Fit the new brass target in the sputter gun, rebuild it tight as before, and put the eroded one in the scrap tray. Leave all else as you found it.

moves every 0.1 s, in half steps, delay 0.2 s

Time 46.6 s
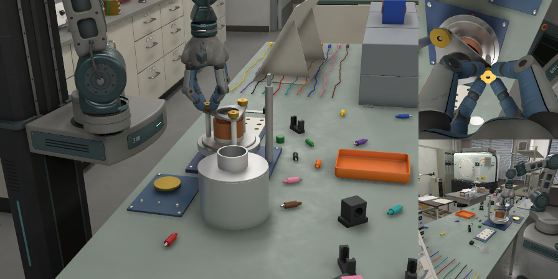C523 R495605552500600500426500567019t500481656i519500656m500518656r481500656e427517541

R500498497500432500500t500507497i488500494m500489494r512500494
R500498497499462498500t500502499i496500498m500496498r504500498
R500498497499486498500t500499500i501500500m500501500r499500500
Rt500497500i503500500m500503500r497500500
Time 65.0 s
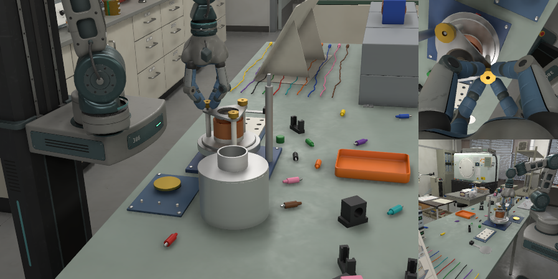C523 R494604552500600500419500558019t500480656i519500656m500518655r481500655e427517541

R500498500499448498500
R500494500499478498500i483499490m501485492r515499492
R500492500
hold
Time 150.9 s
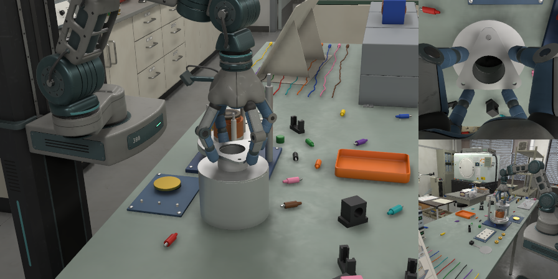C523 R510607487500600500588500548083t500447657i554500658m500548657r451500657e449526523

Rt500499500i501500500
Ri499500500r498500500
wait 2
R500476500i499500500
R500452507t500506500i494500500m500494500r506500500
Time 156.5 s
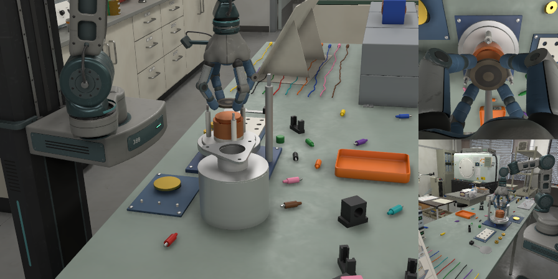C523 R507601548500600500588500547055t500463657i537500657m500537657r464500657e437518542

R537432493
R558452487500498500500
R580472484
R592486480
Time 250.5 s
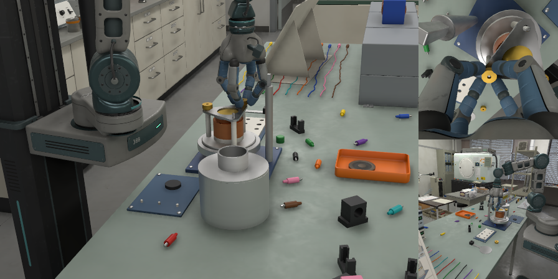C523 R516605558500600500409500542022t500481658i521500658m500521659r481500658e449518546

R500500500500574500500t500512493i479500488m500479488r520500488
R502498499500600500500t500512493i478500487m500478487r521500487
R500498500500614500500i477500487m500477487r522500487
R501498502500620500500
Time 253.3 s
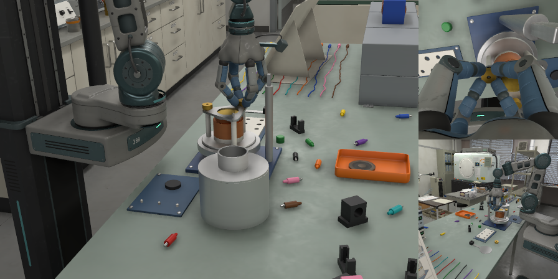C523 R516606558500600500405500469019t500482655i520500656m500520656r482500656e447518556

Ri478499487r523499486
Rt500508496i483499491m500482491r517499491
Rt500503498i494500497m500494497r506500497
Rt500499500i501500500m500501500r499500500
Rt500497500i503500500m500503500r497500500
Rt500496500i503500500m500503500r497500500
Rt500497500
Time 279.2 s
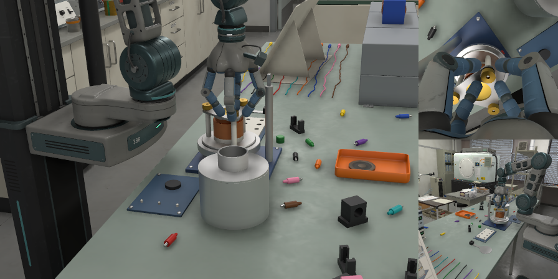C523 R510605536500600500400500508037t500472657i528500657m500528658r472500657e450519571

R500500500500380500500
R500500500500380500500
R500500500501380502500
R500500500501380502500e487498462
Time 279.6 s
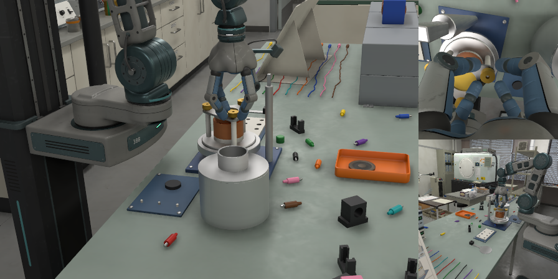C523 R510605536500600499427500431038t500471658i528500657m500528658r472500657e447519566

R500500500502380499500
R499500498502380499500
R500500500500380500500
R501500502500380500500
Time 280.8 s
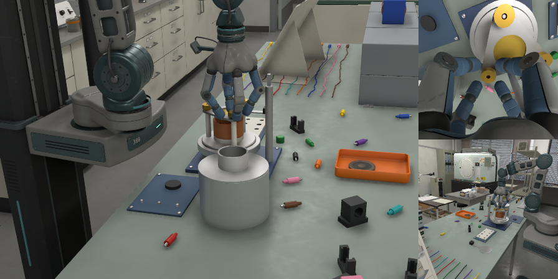C523 R510605537501600500595499530038t500471658i528500657m500528658r472500657e442518550

R500500500498380501500
R500500500500380500500
R500500500500380500500
R500500500500382500500t500507500i494500500m500494500r505500501
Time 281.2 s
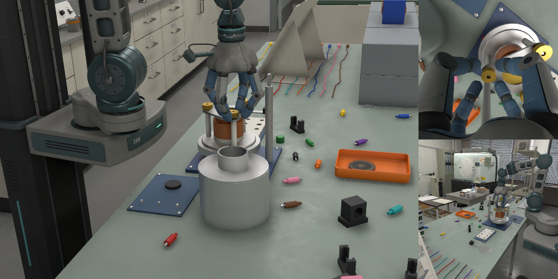C523 R510605537500600500536500593038t500471658i528500657m500528658r472500657e442517547

R500500500500392500500t500513500i488500500m500488500r511500501
R500500500500410500500t500513500i488500500m500488500r511500500
R500498500500446500500t500503499i497500499m500496499r504500499
R500500500500488500500t500505496i492500495m500490495r508500495
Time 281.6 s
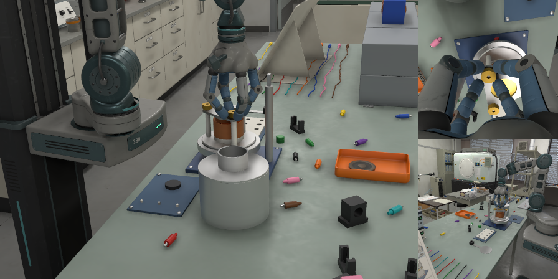C523 R510605536500600500456500590023t500480658i521500658m500522658r478500658e442517544

R500500500500536500500t500510493i484500491m500483490r515500491
R500498500500574500500t500513493i481500490m500480489r518500490
R500498500500600500500
R500498500500614500500
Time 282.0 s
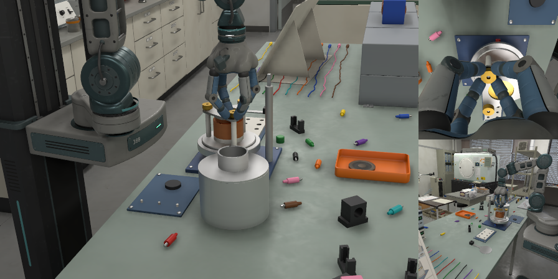C523 R510605536500600500459500591019t500482657i519500657m500520657r481500657e442517544

R500498500500620500500
R500498500500620500500e499500506
R500498500500620500500
R500496500500620500500
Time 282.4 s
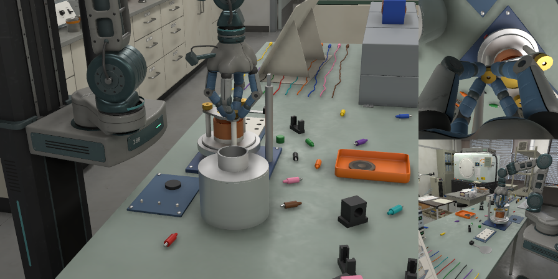C523 R509605536500600500541500591019t500482657i519500657m500519657r481500657e442517546

R502496499500622500500
R502498499500622500500
R502498499500620500500
R502496499500620500500
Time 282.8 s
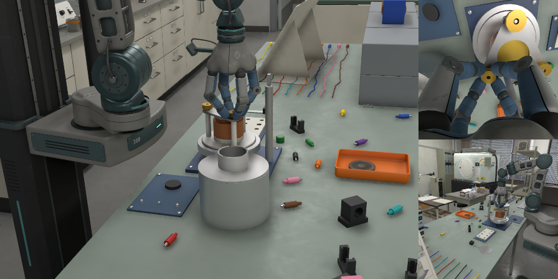C523 R509605537500600500597500525019t500482657i519500657m500519657r481500657e442518549

R502496499500620500500
R502496499500620500500
R502496499500620500500e506502518
R502496499500620500500
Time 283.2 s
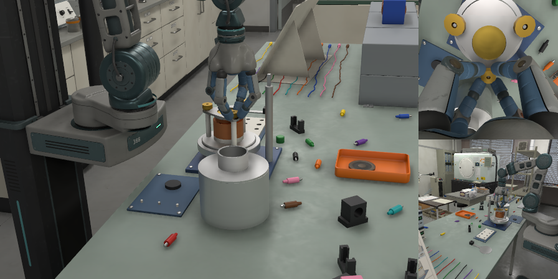C523 R509605537500600500580500440019t500482657i519500657m500519657r481500657e443518553

R502496499500620500500
R502496499498622501500
R500496497498622501500
R500496497499620498500
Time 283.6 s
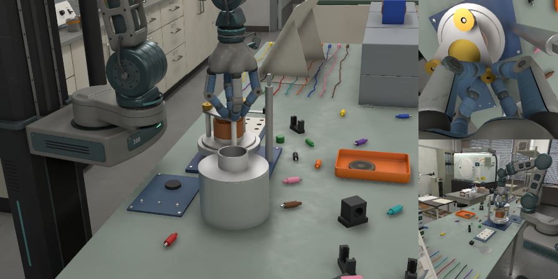C523 R509605537500600500504500400019t500482657i519500657m500519657r481500657e444518558

R500496497499620498500e507502527
R499496498500620500500
R499496498500620500500
R499496498500618500500
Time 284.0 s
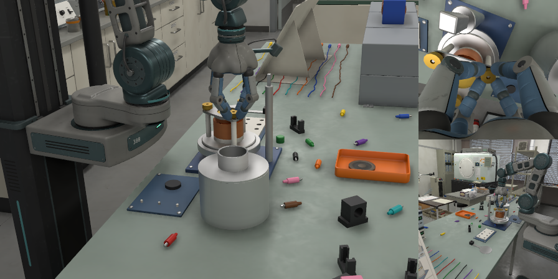C523 R510606537500600500424500435019t500482657i519500657m500519657r481500657e446519564

R499496498500608500500
R500496500498592501500t500508496i486500493m501486493r512500494
R500496500498556501500t500503499i495500498m500495498r504500498
R500496500500522500500t500499500i501500500m500501500r499500500
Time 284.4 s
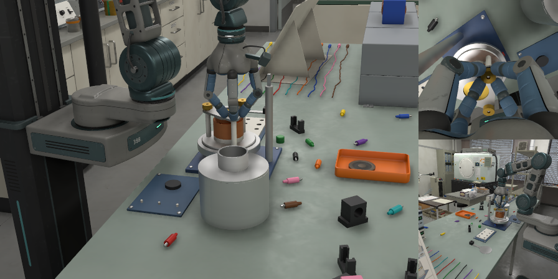C523 R510606537500600500401500512019t500482657i519500657m500519657r481500657e450519571

Rt500497500i503500500m500503500r497500500
Rt500495500i505500500m500504500r495500500
Rt500492500i508500500m500507499r492500500
Ri506500500m500506500r494500500
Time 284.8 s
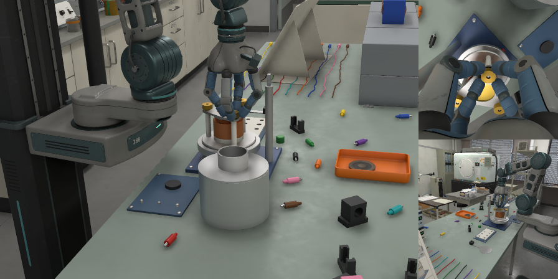C523 R510605537500600500404500529024t500479657i521500657m500522658r478500657e451519573

hold
R499500498500480500500
R499500498500442500500
R500500500500410500500
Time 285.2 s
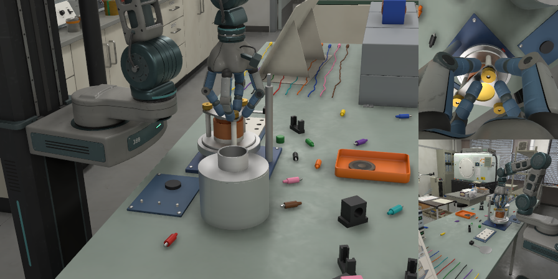C523 R510605537500600500404500527037t500472657i528500657m500528657r472500657e451519573

R500500500500392500500
R500500500500384500500
R500500500500380500500
R500500500500380500500
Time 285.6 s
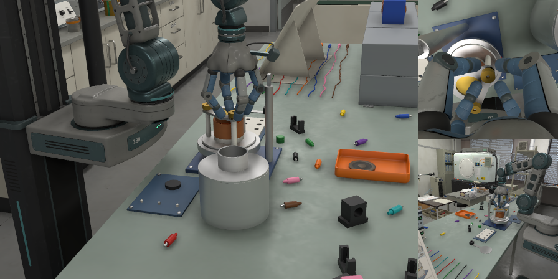C523 R510605536500600500408500460038t500472657i528500657m500528657r472500657e449519569

R500500500500380500500e484498465
R500500500500380500500
R499500498500380500500
R500500500500380500500
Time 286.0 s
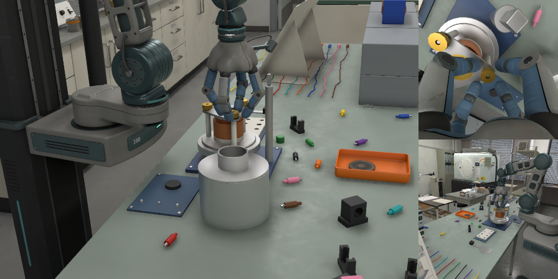C523 R510605536500600499474499404038t500472657i528500657m500528657r472500657e446519563

R501500502501380502500
R500498500501380502500
R500500500500380500500
R500500500502380499500
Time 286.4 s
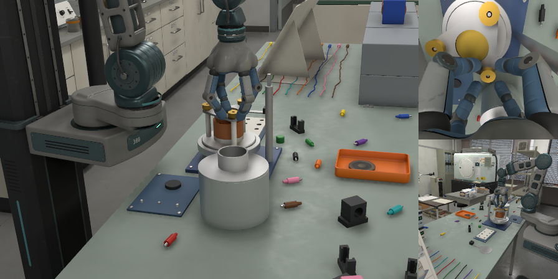C523 R510605537500600500559500419038t500472657i528500657m500528657r472500657e444518557

R500500500501380502500
R500500500500380500500
R500500500500380500500
R500498500500380500500
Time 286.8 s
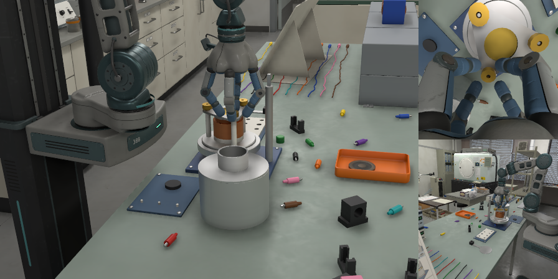C523 R510605537500600500600500496038t500472657i528500657m500528657r472500657e443518552

R500500500500380500500
R500500500500382500500
R499500498500382500500
R500500500500380500500
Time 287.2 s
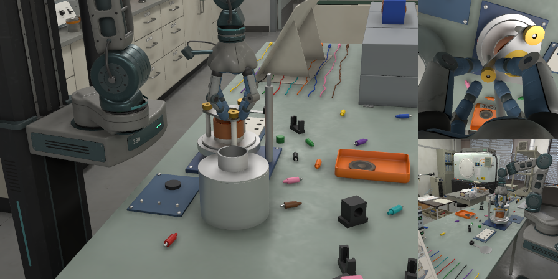C523 R510605537500600500566500575038t500472657i528500657m500528657r472500657e442518548

R500500500500380500500
R500500500500386500500t500511500i489500500m500488500r511500500
R500502500500398500500
R500502500500426500500t500511500i488500500m500488500r511500500
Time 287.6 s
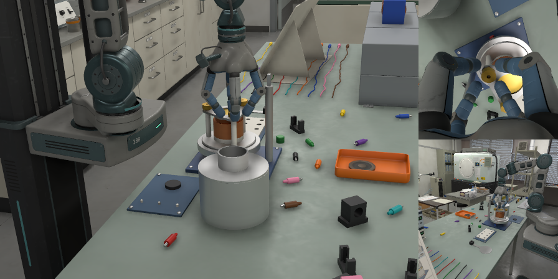C523 R510605536500600500484500599037t500472657i528500657m500528657r472500657e442517545

R500500500499464498500t500501499i498500499m500497498r502500499
R500500500499512498500t500506495i489500493m500487492r511500493
R500502500500556500500t500513491i479500486m500478485r520500487
R500500500500590500500t500515491i476500485m500475484r524500485
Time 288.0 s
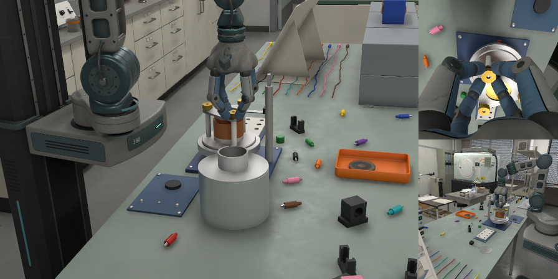C523 R510605537500600500444500583022t500480658i520500658m500521658r480500658e442517544

R500498500500610500500m500476486r522500487
R500498500500618500500t500513493i478500487
R500498500500620500500e501500504
R500498500500620500500
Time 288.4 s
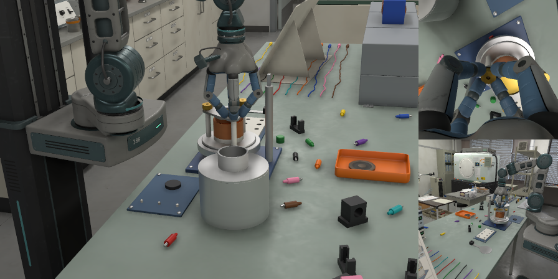C523 R509606537500600500509500600019t500482655i519500656m500519656r481500656e442517546

R502496499500620500500
R502496499500620500500
R502498499500620500500
R502498499500620500500
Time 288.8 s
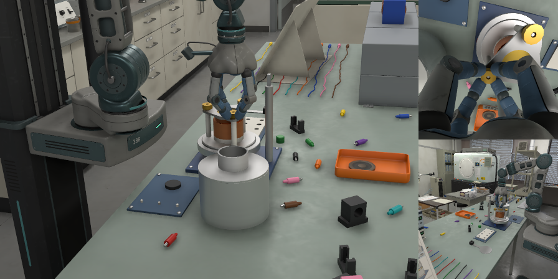C523 R509606537500600500583500555019t500482655i519500656m500519656r481500656e442517548

R502496499500620500500
R502496499500622500500
R502496499500622500500
R502496499499620498500
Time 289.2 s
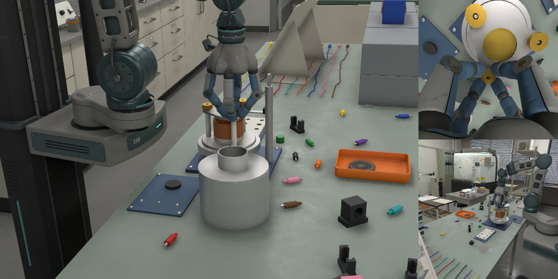C523 R509606537500600500595500470019t500482656i519500656m500519656r481500656e443518551

R502496499499620498500
R500496497500620500500
R500496497500620500500e508502521
R502496499500620500500
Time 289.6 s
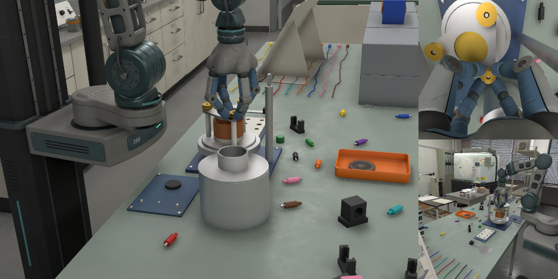C523 R509606537500600500536500407019t500481656i519500656m500519656r481500656e444518557

R500496497500620500500
R499496498500622500500
R500496500500622500500
R500496500498620501500
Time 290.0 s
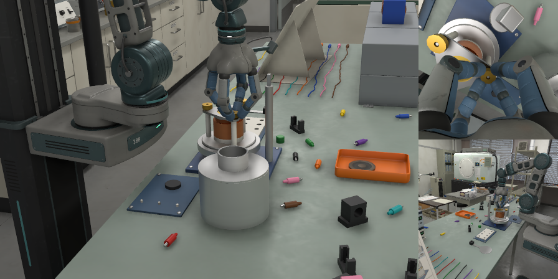C523 R510606537500600500450500414019t500481656i519500656m500519656r481500656e446519562

R500496500498620501500e513500528
R500496500499616498500
R499498498499604498500
R500498500500576500500
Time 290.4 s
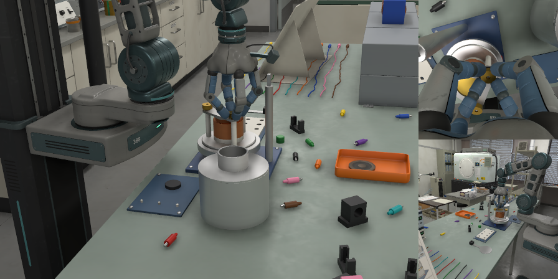C523 R510606537500600500401500485019t500482655i518500656m500519656r481500656e449519569

R500498500500536500500
R500498500500510500500
hold
hold
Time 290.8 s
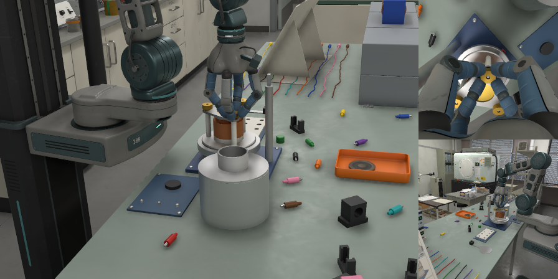C523 R510606536501600500404501528019t500481655i518500656m500519657r480500656e451519573

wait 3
R501496502
Rt500513494r523500487
hold
hold
Rt500507497i488500494m500487494r512500494
Rt500500499i499500500m500501500r499500500
Rt500498500i502500500m500502500r498500500
Rt500496500i504500500m500503500r496500500
Rt500496500m500502499
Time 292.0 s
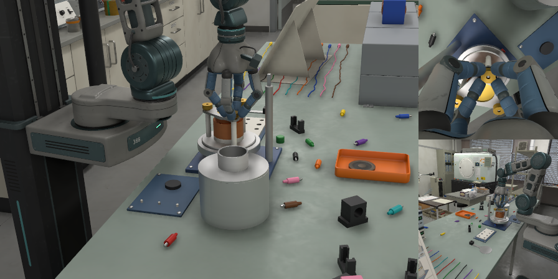C523 R510605536500600500404500528021t500481656i519500657m500521657r480500656e451519573

Rt500498500
Rt500498500i502500500m500503500r498500500
Rt500498501i503500500r498500500
Rt500497502i503500501m500503501r498500501
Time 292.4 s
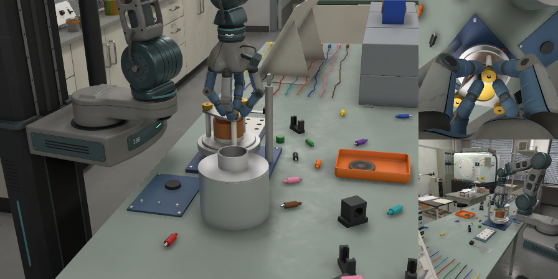C523 R510605537500600500404500528029t500477656i523500657m500524657r476500656e451519573

Rt500497501i503500501r498500501
Rr498500501
Rt500499500
hold
hold
hold
R499502498
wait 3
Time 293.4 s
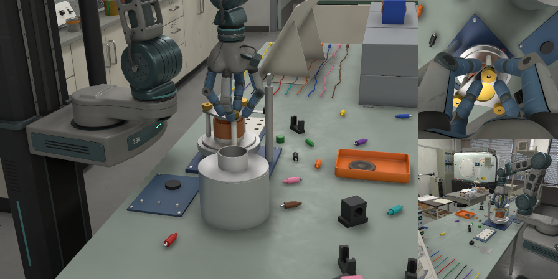C523 R510605537500600500404500528035t500473657i527500657m500527658r473500657e451519573

R500478500t500494500i507500500m500507500r494500500
R500450500t500482500i518500500m500518500r482500500
R500422500t500471500i529500500m500529500r471500500
R500404497500494500500t500465500i536500500m500535500r464500500
